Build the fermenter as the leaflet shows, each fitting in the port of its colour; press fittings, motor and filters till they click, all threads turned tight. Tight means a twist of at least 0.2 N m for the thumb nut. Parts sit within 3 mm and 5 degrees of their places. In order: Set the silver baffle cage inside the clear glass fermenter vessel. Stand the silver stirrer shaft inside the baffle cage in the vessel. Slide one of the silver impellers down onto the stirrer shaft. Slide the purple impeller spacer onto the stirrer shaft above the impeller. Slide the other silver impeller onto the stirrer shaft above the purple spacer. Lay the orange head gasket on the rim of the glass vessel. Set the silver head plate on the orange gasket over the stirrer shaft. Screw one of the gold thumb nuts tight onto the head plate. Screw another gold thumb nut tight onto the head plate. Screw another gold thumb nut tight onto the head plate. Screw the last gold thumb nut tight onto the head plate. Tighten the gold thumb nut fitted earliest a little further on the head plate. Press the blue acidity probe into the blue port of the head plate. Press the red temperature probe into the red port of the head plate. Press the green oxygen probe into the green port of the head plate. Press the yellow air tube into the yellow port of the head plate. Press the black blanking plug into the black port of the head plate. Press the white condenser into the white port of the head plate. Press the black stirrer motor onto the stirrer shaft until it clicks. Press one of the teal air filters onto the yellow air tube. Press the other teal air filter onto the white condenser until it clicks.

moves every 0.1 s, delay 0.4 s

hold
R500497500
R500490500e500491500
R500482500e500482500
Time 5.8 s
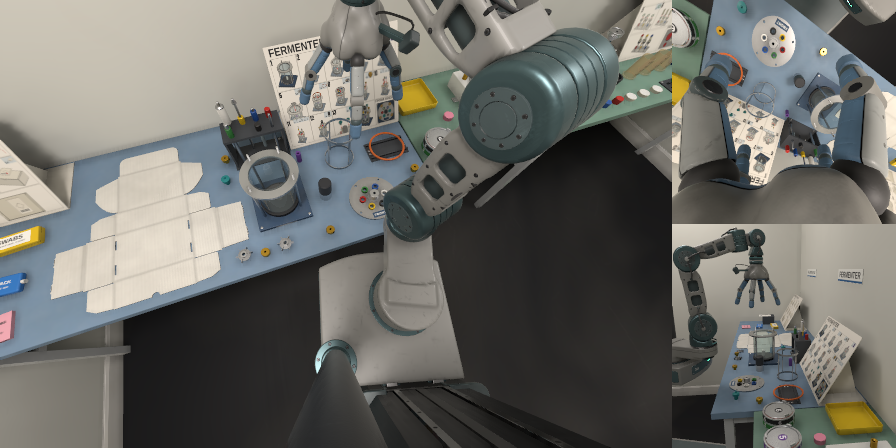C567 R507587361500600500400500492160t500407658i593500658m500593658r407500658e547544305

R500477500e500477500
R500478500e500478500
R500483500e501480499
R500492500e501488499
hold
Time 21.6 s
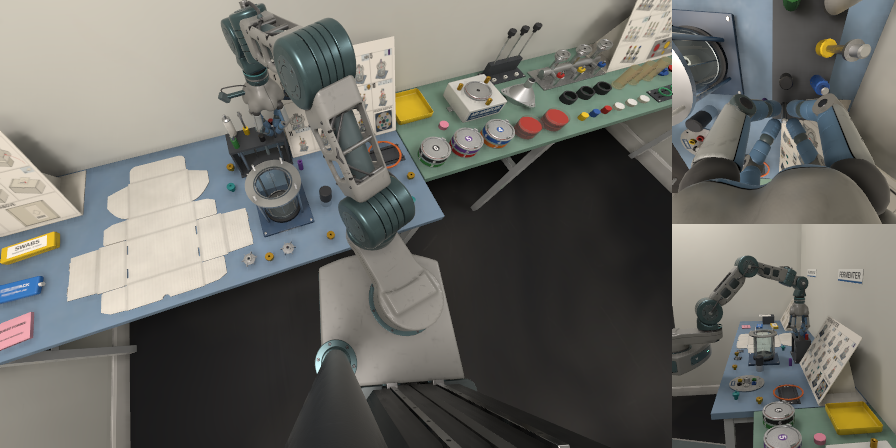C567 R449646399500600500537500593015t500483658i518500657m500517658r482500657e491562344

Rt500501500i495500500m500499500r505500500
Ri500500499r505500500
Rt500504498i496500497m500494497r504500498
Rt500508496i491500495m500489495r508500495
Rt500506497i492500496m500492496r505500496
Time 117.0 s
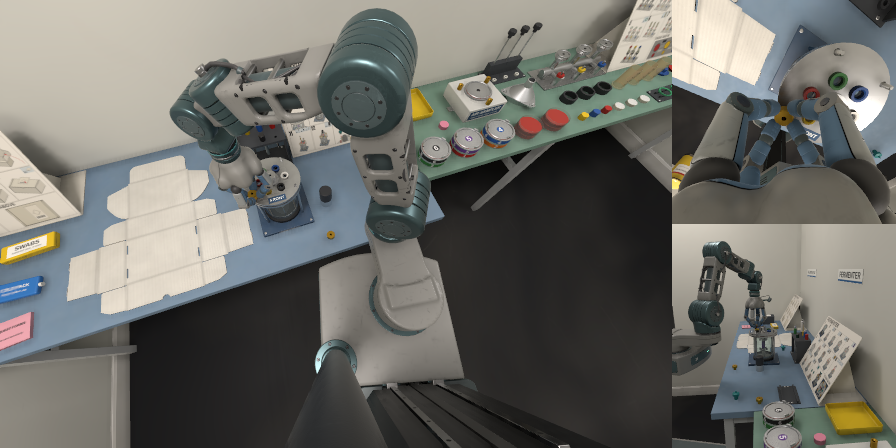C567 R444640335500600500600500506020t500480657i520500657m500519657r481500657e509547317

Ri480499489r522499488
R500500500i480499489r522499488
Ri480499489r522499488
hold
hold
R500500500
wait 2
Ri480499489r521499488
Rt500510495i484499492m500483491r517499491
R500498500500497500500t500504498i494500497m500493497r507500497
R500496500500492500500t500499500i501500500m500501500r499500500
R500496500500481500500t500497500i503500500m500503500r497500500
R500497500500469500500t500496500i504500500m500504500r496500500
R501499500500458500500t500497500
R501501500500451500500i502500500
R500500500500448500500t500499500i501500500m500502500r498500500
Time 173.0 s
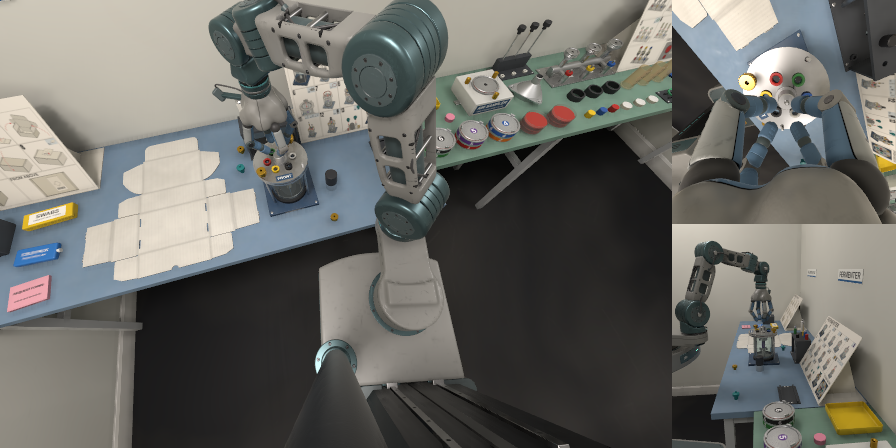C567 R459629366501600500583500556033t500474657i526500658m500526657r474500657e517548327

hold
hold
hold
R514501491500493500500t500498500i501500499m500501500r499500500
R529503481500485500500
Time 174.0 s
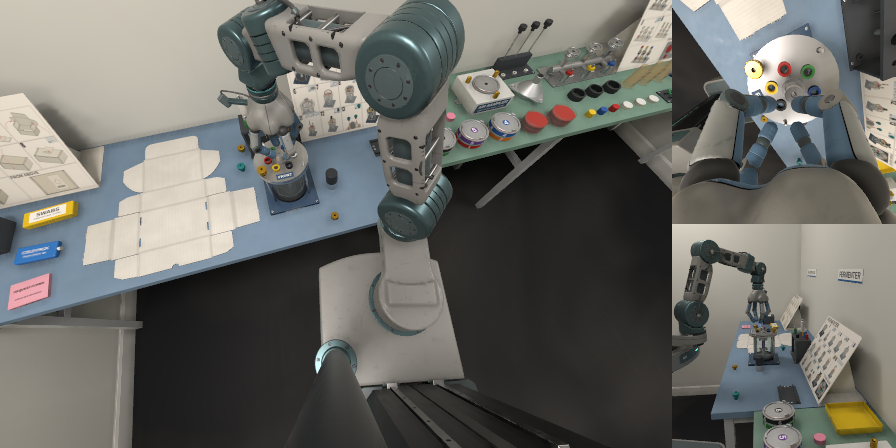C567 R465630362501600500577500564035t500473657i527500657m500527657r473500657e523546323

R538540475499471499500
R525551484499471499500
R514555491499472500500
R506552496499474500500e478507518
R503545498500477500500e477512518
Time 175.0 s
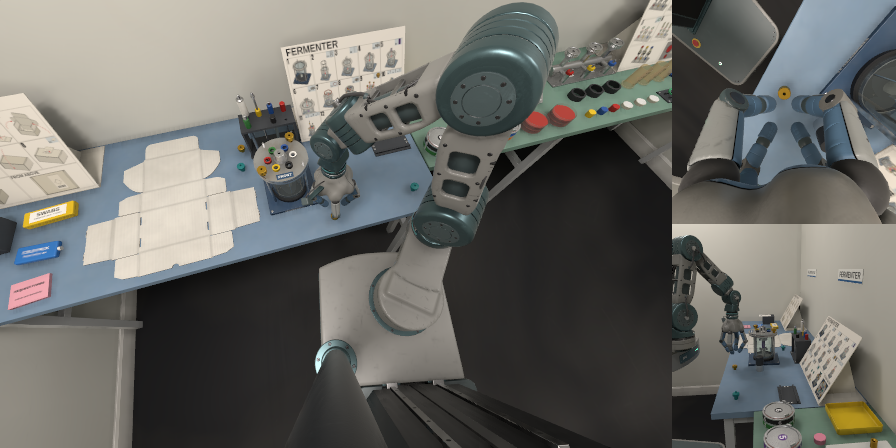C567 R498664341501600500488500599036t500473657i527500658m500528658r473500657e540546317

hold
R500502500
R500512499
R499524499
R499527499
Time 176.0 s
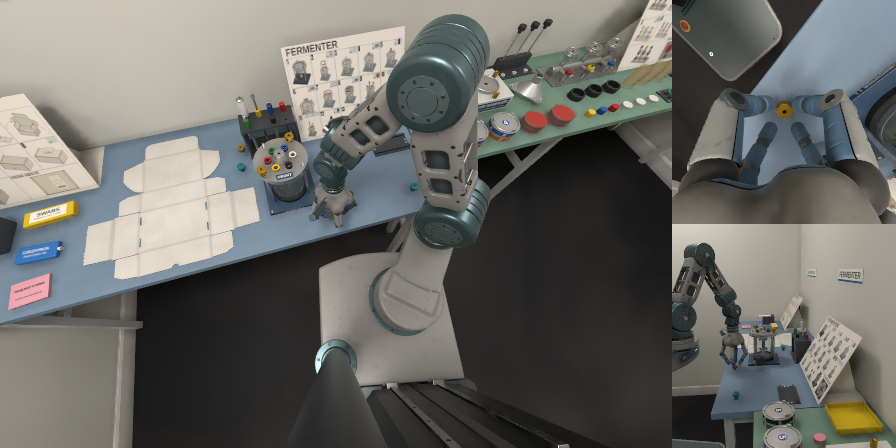C567 R498679340501600500477501597036t500473657i527500658m500528658r473500657e529552324

hold
Rt500506500i493500500m500494500r505500500
Rt500512500i487500500m500488500r512500500
Rt500512500i487500500m500488500
Rt500505500i498500499r508500500
Rt500503497i493500495m500493495r505500496
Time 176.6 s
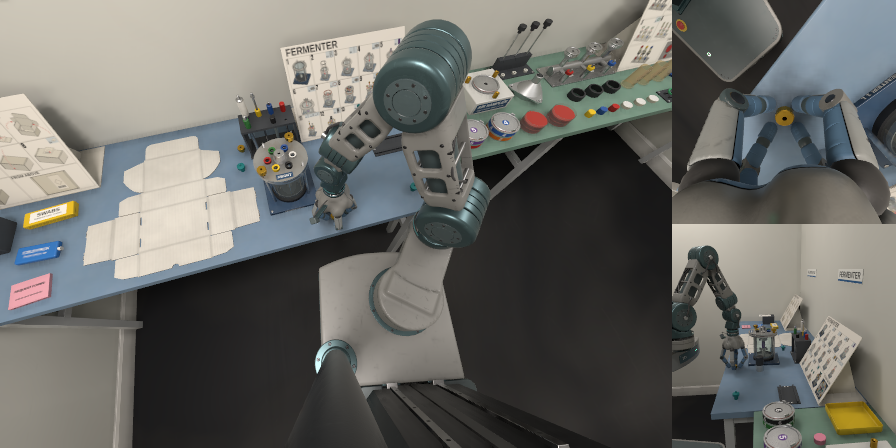C567 R498683340501600500477500597036t500473657i527500658m500528658r473500657e526553325

Rt500507494i485500491m500486491r512500492
R500500500t500509494i483500491m500485490r514500491
R500493500t500507496i488500494m500488494r511500494
R500485500r510500495
R500478500t500506497
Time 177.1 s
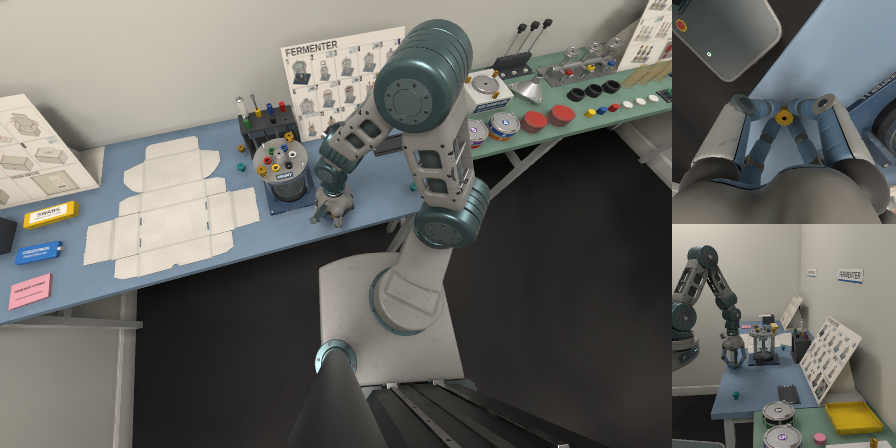C567 R498683341501600500477500597021t500480658i521500658m500521659r480500659e526553325

R500474500t500507497i487500494m500488494r511500495
R500470500t500508497i485500493m500486493r513500494
R499467500500498500500t500509496i484500492m500484492r515500493
R498466501500487500500t500510495i483500491m500483491r516500492
R497466503499473500500
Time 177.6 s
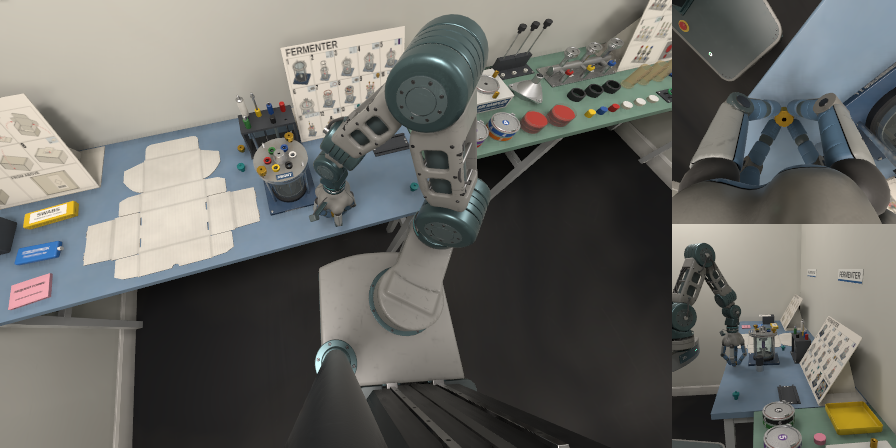C567 R498677341500600500477500597020t500481656i519500657m500520657r480500657e530550323

R494467506499459500500
R492469509500450500500
R489470512500446500500
R486471514500444500500
R484474515500444500500
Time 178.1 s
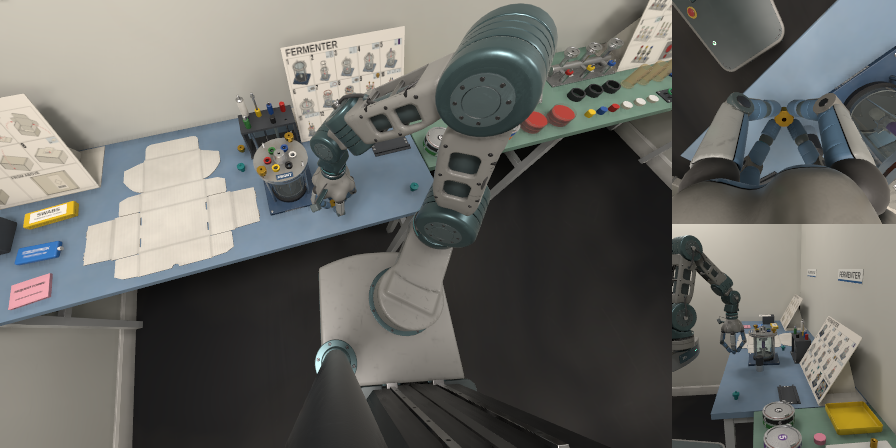C567 R497660341500600500459500591020t500481656i519500657m500520657r480500657e543545316

R484475516500445500500
R484475517500445500500
R483476517500444500500
R483476516500444500500
R484477516501444500500
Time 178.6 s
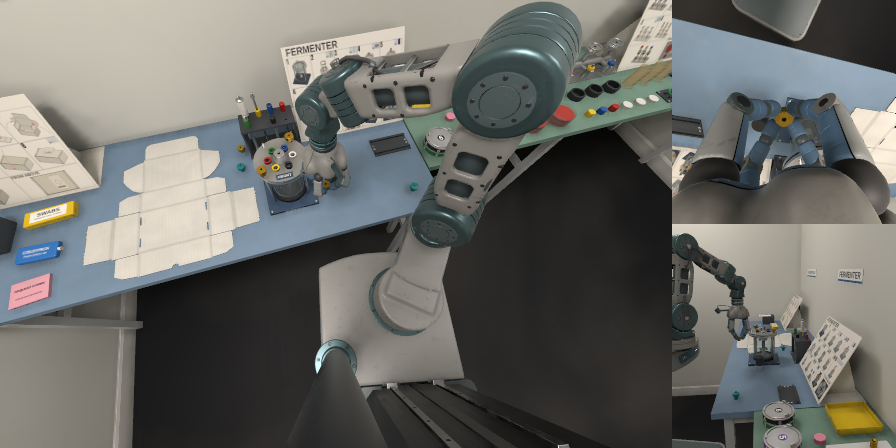C567 R491644347500600500402500518020t500481656i519500657m500520657r480500657e545544315

R485479516501445500500
R485481515500445500500
R486487514500445500500
R487494513500445501500
R491504509500449501500
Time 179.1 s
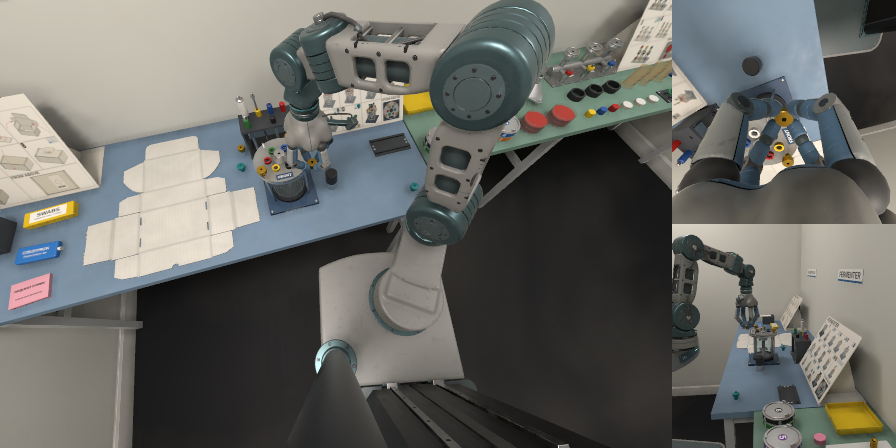C567 R483631356500600499433500426020t500481656i519500657m500520657r480500657e540545318

R496511505500455500500
R499513502501466500500
R500512500501478501500
R500507499500489501500
hold
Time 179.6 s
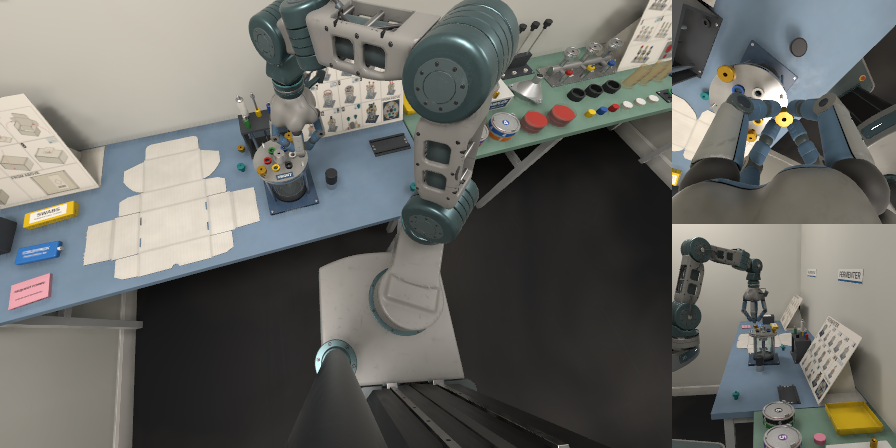C567 R476627363500600499525499403020t500481656i519500657m500520657r480500657e533547323

Rt500505498i488500494m500488494r511500495
hold
hold
R500502500i488500494m500489494
R500504500500499500500
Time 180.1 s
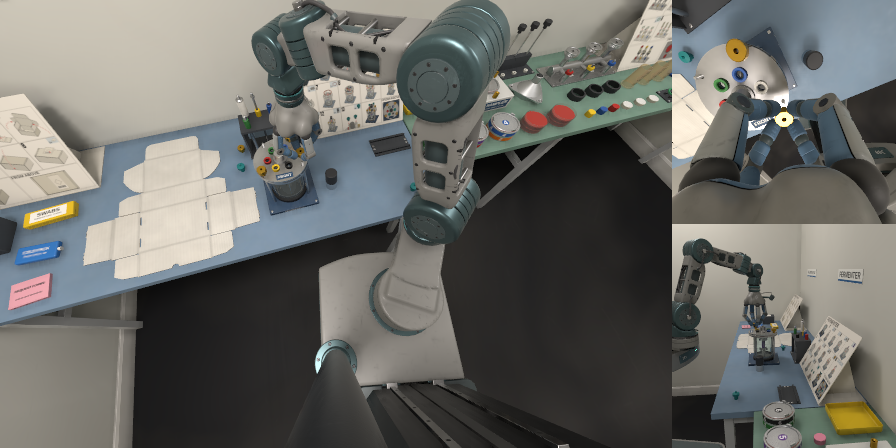C567 R475631363500600500558500418020t500481656i519500657m500520657r480500657e532547324

R500506500500497500500e500504502
R500506500
R500506500500498500500
R499505500500498500500
R500505500500497500500
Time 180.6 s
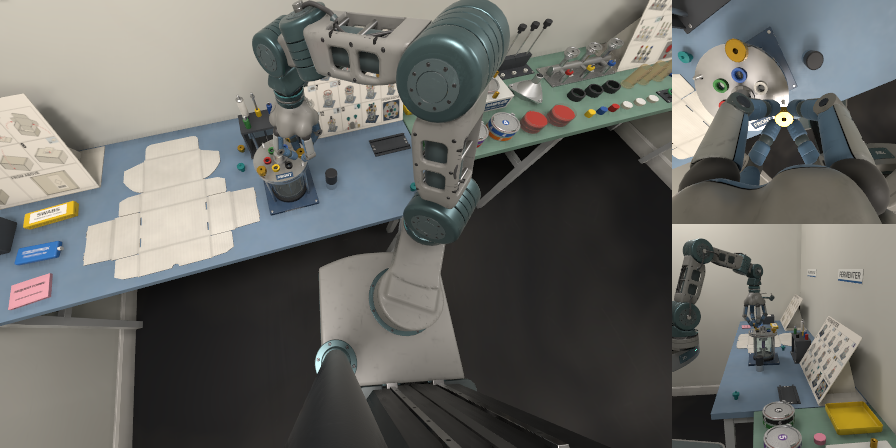C567 R475632363500600499558500418021t500480657i519500657m500520657r480500657e532547324

R501505500
R501506500
R500506500
R500506500
R500505500
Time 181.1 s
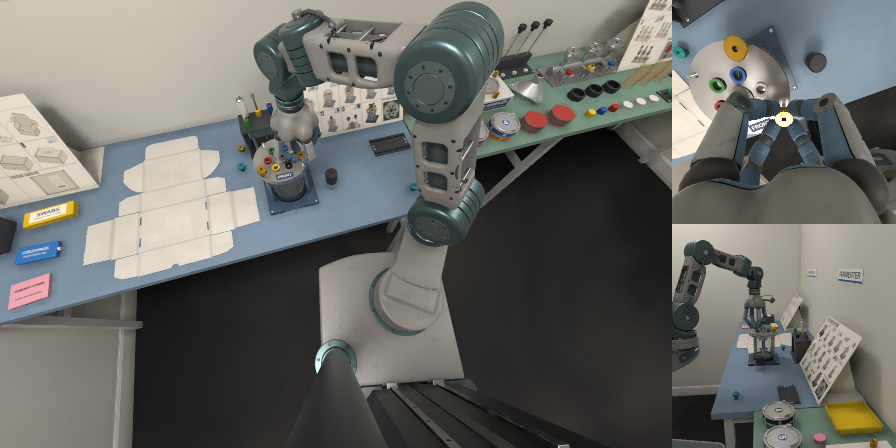C567 R475635363500600499562500421021t500480657i519500657m500520657r480500657e532549324

R500505500
R500506500
R500505500
hold
Rt500507497i486499493m500487494r513499493
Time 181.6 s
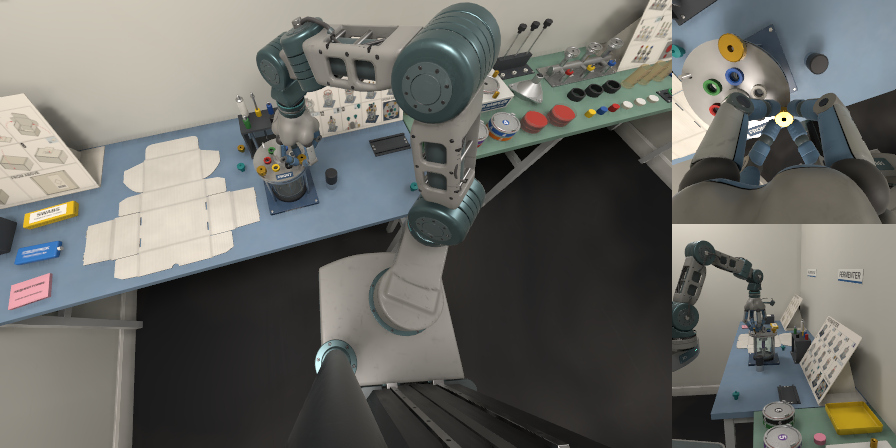C567 R475638363500600499562500422021t500480657i519500657m500520656r480500657e531549325

Rt500508496i485499492m500485493r515499492
Rt500509495i483499491m500484492r516499491
R501501500500507500500t500511495i480499489m500480490r519499490
R501501500500521499500t500512494i479499488m500480489r520499489
R501501500500536499500r520499489
R501501500500548500500i479499489r520499489
R501500500500555500500i479499489r520499489
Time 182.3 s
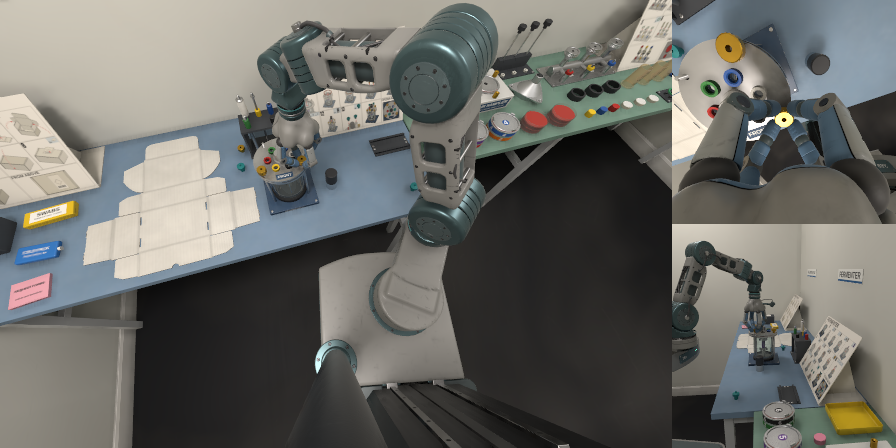C567 R475640363500600500562500422020t500481656i519500657m500520656r480500656e531549325

R501500500500557500500i479499489r520499489
R501500500500557499500
R501500500500558499500
R501500500500558500500
R501500500500557500500
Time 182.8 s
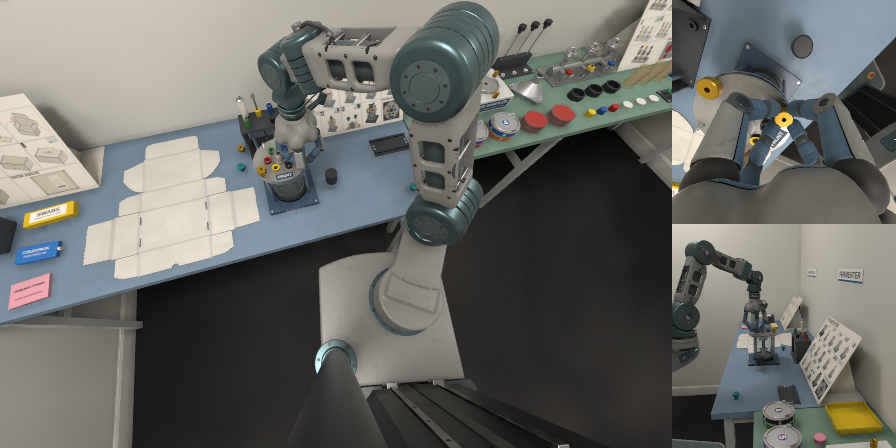C567 R475640363500600500500500400020t500481656i519500657m500520656r480500656e531549325

R501500500500557500500e500502501
R500500500500558499500
R501500501500558500500
R501500501500557500500
R501500501500557500500
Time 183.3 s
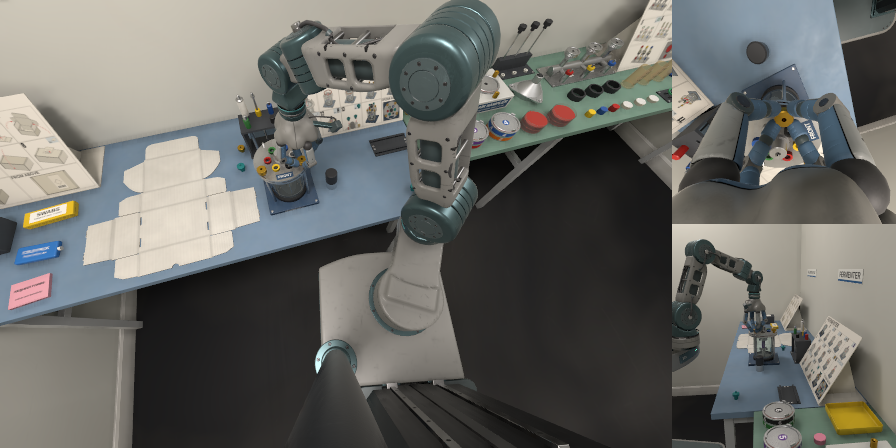C567 R475640363500600500413500450020t500481656i519500657m500520656r480500656e530548325

R501500501500558500500
R501500501500558500500
R501500501500557499500
R501499501500557499500
R501500501500558500500
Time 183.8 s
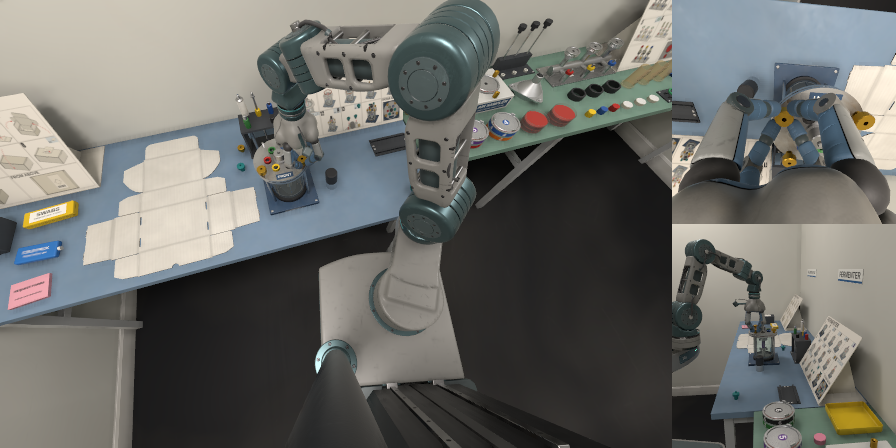C567 R475640363500600500413500549020t500481656i519500657m500520656r481500656e530548325

R501500501501558500500e502500500
R501499501500558500500t500511495i478499488
R502499501500558500500
R501500501500558500500
R501499500500557500500
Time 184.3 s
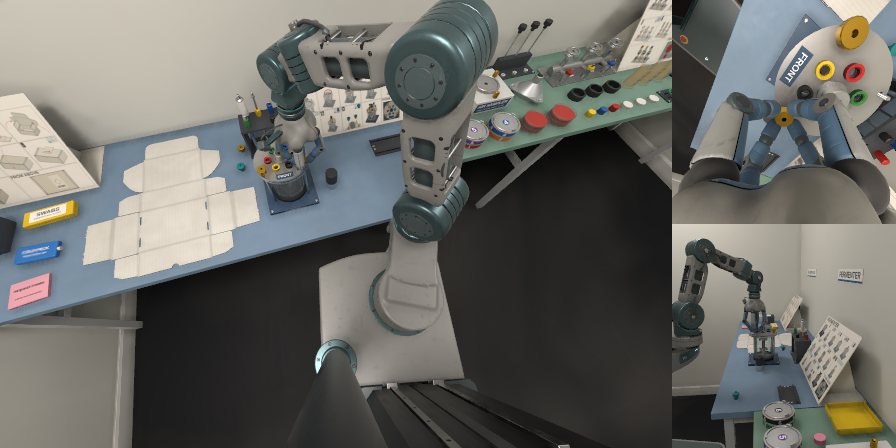C567 R475640363500600500499500600020t500481656i519500657m500520656r481500656e529547324

R502499500500557500500
R501500500500558499500
R501499500500558499500
R501499500500545499500
R501499500500522500500
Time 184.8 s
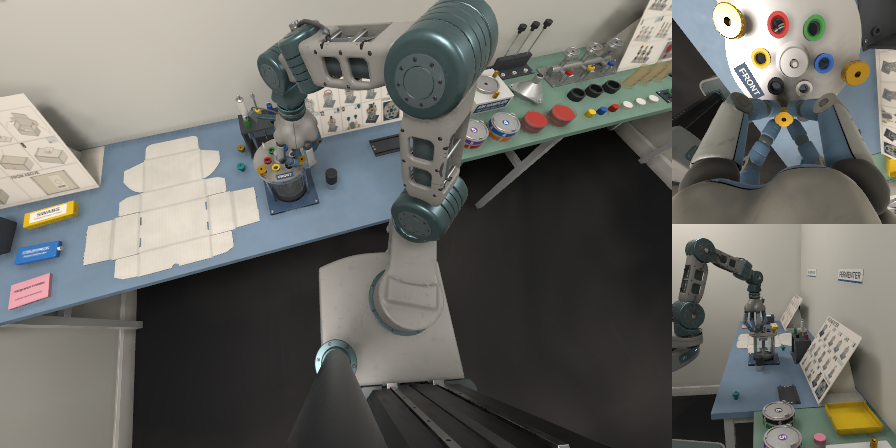C567 R475640363500600500586501550020t500481656i519500657m500519656r481500656e529546324

R501499500500506500500
Ri478499488m501480490r520499489
Ri478499488m501480490r520499489
R501499500500498500500t500506497i489499494m500490495r510499495
R501500500500495500500t500501500i499500500m500500499r499500500
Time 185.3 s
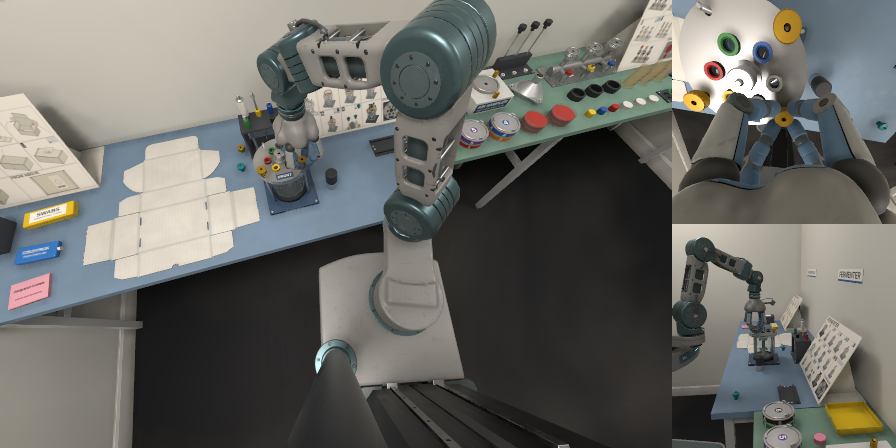C567 R475640363500600500596500471020t500481656i519500657m500519656r480500656e528546323

R501500500500485500500t500498500i502500500m500502500r498500500
R501500500500473500500t500496500i504500500m500504500r496500500
R501500500500460500500
R500500500500448500500m500502500
R500500500500441500500r501500500
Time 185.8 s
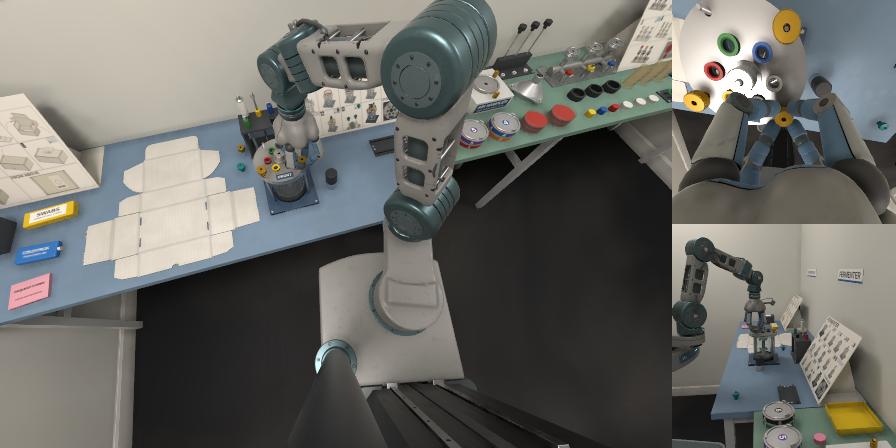C567 R475640363500600500596500473021t500480656i519500657m500520657r479500656e528546323

R500500500500440500500t500499500i502500500m500501500r501500500
R500500500499440500500i503500500r499500500
R500500500499439500500t500499500
R500500500500439501500t500499501m500502501r498500501
R500499500500439501500t500499501r498500501e505504502
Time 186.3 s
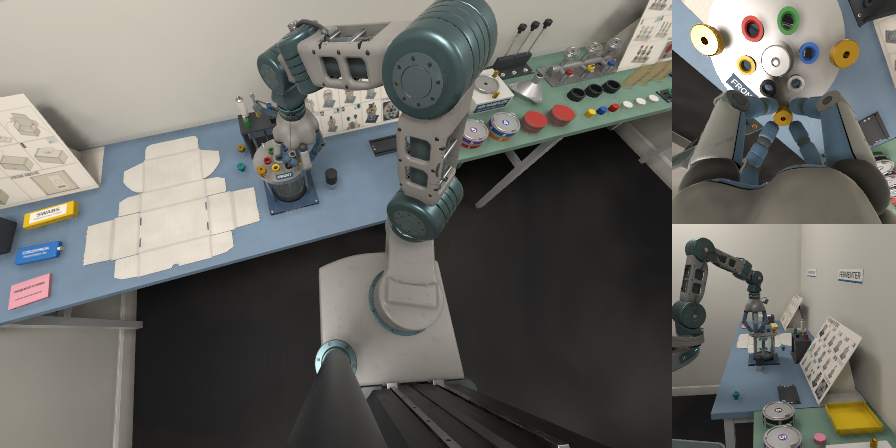C567 R475640363500600500588500547028t500476657i523500657m500524657r476500656e528546324

R500499500500439500500t500499501
R500500500500440500500t500499500
R500500500500440500500
R500500500500439500500
R501500500500439500500
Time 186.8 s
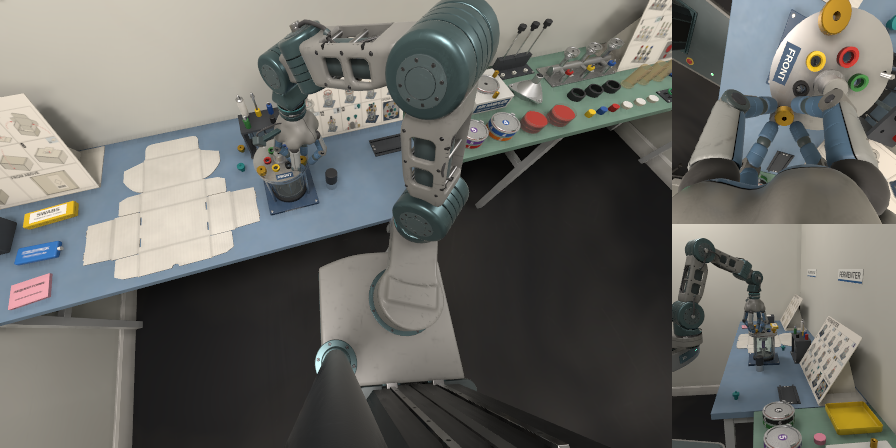C567 R475640363500600500497500600032t500475657i526500657m500525657r475500657e530547324

R500500500499440500500
R500500500500440500500
R500500500500439500500
R500500499500439500500
R500500500500440500500
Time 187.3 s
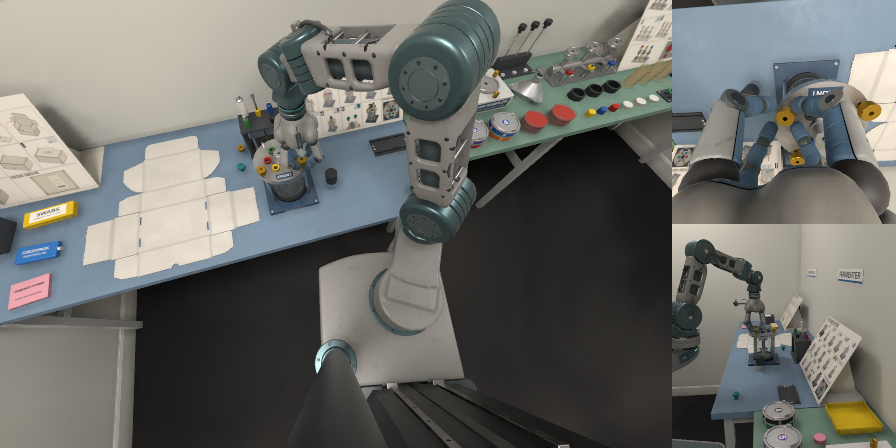C567 R475640363500600500409500542033t500474657i526500657m500526657r474500657e530548324

R500500500500440500500
R500500500500439500500
R500500500500439500500
R500500500500439500500
R500500500500440500500
